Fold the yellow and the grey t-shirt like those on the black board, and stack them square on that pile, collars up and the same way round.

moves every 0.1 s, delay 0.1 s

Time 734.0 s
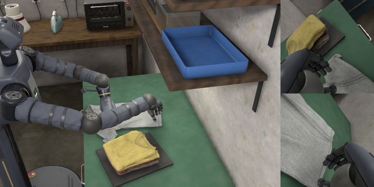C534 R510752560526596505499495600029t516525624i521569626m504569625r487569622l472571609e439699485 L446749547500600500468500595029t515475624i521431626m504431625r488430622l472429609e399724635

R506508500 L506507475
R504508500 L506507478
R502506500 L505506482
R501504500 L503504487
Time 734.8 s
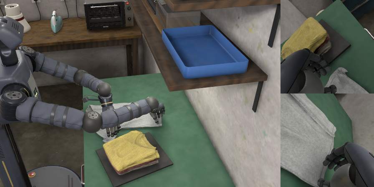C534 R513756560526596505499495600029t516525624i521569626m504569625r487569622l472571609e439701490 L449754534500600500468500595029t515475624i521431626m504431625r488430622l472429609e403725622

R500501500 L500502500
R501503500 L500506500
R502506499 L499509500
R503508499 L499511500
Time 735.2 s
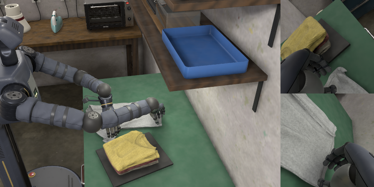C534 R513757560526596505499495600029t516525624i521569626m504569625r487569622l472571609e439701491 L449755534500600500468500595029t515475624i521431626m504431625r488430622l472429609e403725622

R503508500 L499511500
R502507500 L499510500
R501505500 L499507500
R501503500 L499505499
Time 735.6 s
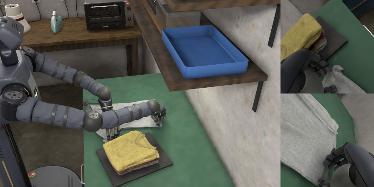C534 R515760560526596505499495600029t516525624i521569626m504569625r487569622l472571609e439703493 L449760534500600500468500595029t515475624i521431626m504431625r488430622l472429609e401727622

R501502500
Rt499500501
hold
hold
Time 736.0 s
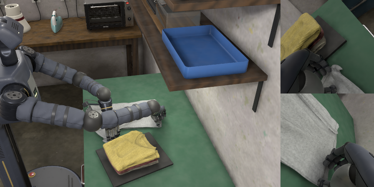C534 R515760560526596505499495600029t515525624i521569626m504569625r487569622l472571609e439703494 L449761533500600500468500595029t515475624i521431626m504431625r488430622l472429609e401728622

Rt499504500i500495500m500495500r500495500l500495500 L501500501t500497501i500505500m500505500r500504500l500504500
R500502501t500506500i500494500r500494500 Lt500496501i500506500r500505500l500505500
Rt500506500i500494500m500494500r500494500l500494500 L500501502t500495500i500506500m500505500l500505500
R500502502t501506500i500494500m500494500r500494500l501494500 L499501502t500494500i500506500m500505500r500505500l500505500
R500502502t501506500i500493500m500494500r500494500l500494500 L499501502t500494500i500506500m500505500r500505500l500505500
